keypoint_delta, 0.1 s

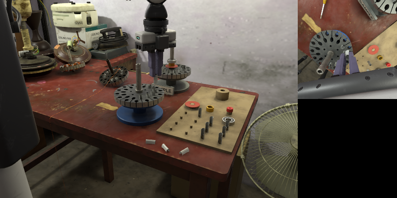R 18 223 701, -1 100 0, 87 1 49, 10. Base. Camera 354, 0 41 91, 100 1 0

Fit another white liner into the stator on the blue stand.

R482500512509500495488500506
